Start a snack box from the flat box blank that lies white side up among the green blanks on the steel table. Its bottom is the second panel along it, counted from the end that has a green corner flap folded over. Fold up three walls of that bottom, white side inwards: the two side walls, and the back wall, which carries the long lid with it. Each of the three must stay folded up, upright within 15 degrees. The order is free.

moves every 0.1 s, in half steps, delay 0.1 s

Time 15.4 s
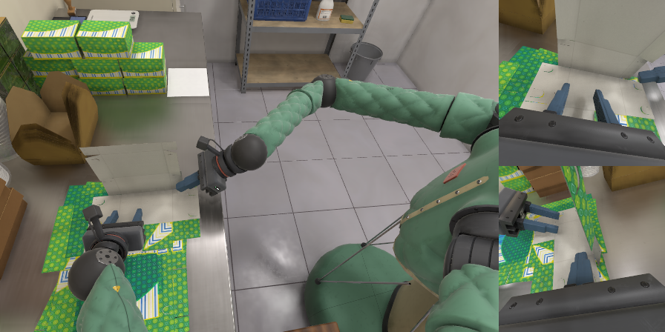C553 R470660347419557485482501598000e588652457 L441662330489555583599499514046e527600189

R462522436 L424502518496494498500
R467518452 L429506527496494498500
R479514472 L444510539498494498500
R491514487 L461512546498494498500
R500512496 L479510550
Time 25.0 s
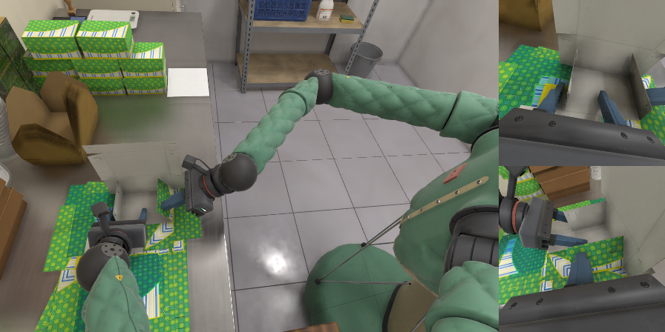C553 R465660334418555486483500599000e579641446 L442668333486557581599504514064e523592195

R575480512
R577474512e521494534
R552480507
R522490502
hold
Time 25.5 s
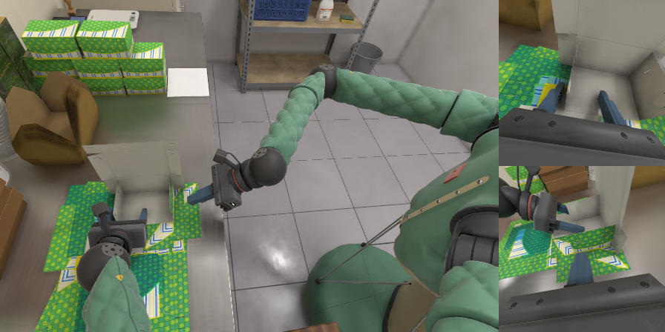C553 R480656337417554486483500599000e584641455 L442668333486557581599505514064e523592195

hold
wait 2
R502496502
R504494502
hold
hold
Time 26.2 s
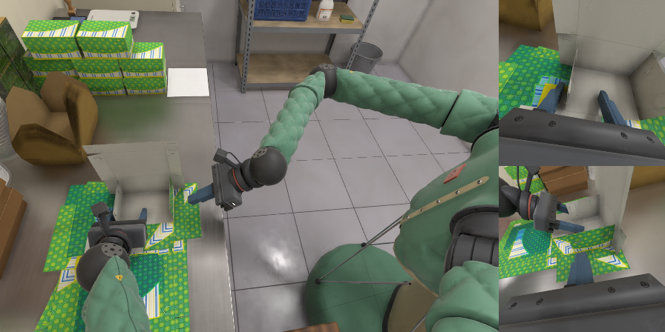C553 R481656337417555486483500599000e584641455 L442668333486557581599504514064e523592195

R502498500
hold
R508490499 L504492496498502504500
R522476500500502500500 L505472492498504504500
R544460502500504500540 L508444479498504502500e514510481
R568448507500502502540 L512422459e531550455
R581442510500500502540 L516416439500502500540e542588440
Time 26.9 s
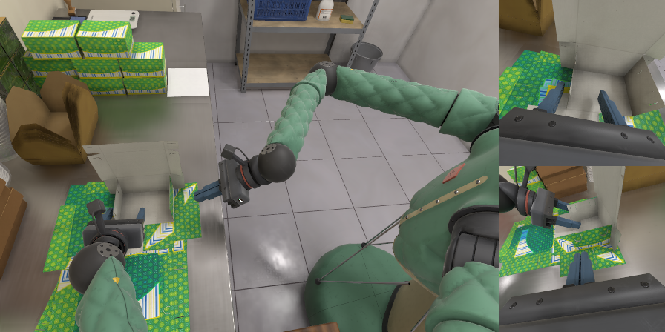C553 R486650337417555487485500599012e585639456 L442661330487557581599506511064e525593192

R583440512500500500540 L516420425500500500540e546608442
R577444510500500498540 L514426423500500500540
R567454511500500498540 L513434427500500500540
R553462509500500500529 L514444439500502500521
R537472508 L513456453
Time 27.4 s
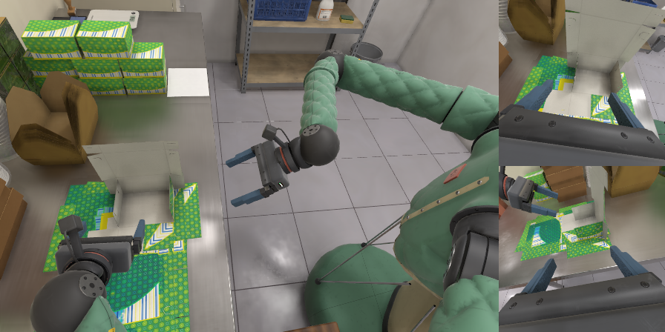C553 R506637340417554487484501599109e589632464 L445642311487557581599506512109e539623177

R524484504 L509470471
R510492501 L505486488
hold
hold
hold
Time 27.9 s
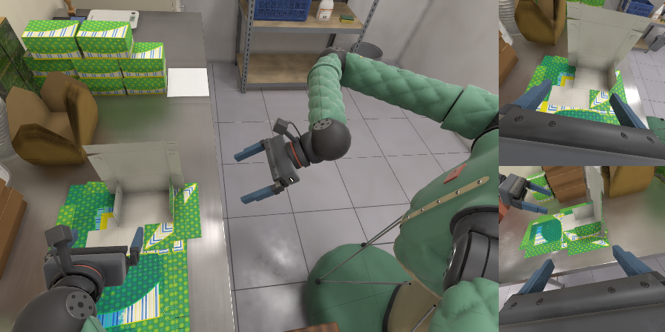C553 R510634341417554487485500599110e591631466 L446637306488557581599506511110e542631176

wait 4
L506494503
L508492503
hold
hold
hold
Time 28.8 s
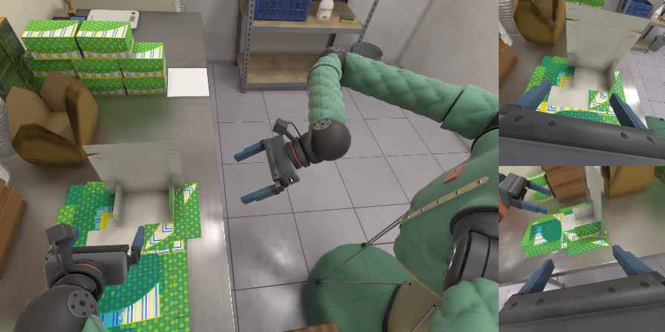C553 R510634341417554487485500599110e590631466 L447637307488557581599506511110e542631176

hold
L504496500
hold
hold
hold
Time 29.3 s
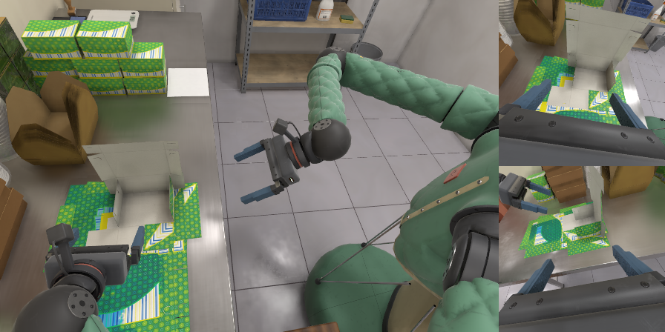C553 R510634341417554487485500599110e591631466 L446637307488557581599506511110e542631176

hold
hold
hold
hold
hold
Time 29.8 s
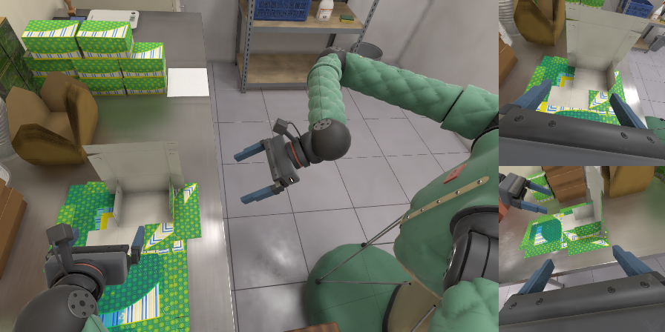C553 R510634341417554487485500599110e590631466 L446637307488557581599506511110e542631176

done
